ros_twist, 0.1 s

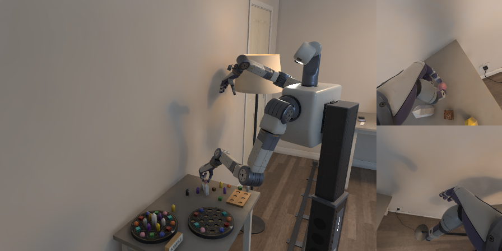R 606 -54 572, 0 0 -100, 100 0 0, 96, tips 15 -12 123, 21 106 124, 4 106 125, -13 107 122, -28 104 102. L 547 207 50, 0 0 -100, -89 -45 0, 9, tips 15 -30 124, 15 -63 125, 7 -44 66, -10 -40 59, -21 -39 54. Camera -529 1269 886, 72 -62 -30, -66 -75 -2

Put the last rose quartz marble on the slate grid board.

right_twist: {linear: {x: 0.000, y: 0.000, z: 0.000}, angular: {x: 0.00, y: 0.00, z: 0.00}}
right_gripper: {position: 0.096}
right_thumb: {thumb_x: 0.000, thumb_y: 0.000, thumb_z: 0.000}
right_index: {index_x: 0.000, index_y: 0.000, index_z: 0.000}
right_middle: {middle_x: 0.000, middle_y: 0.000, middle_z: 0.000}
right_ring: {ring_x: 0.000, ring_y: 0.000, ring_z: 0.000}
right_little: {little_x: 0.000, little_y: 0.000, little_z: 0.000}
left_twist: {linear: {x: -0.152, y: 0.092, z: 0.148}, angular: {x: -0.03, y: 0.04, z: 0.24}}
left_gripper: {position: 0.000}
left_thumb: {thumb_x: 0.000, thumb_y: 0.000, thumb_z: 0.000}
left_index: {index_x: 0.000, index_y: 0.000, index_z: 0.000}
left_middle: {middle_x: 0.000, middle_y: 0.000, middle_z: 0.000}
left_ring: {ring_x: 0.001, ring_y: -0.005, ring_z: -0.010}
left_little: {little_x: 0.000, little_y: 0.000, little_z: 0.000}
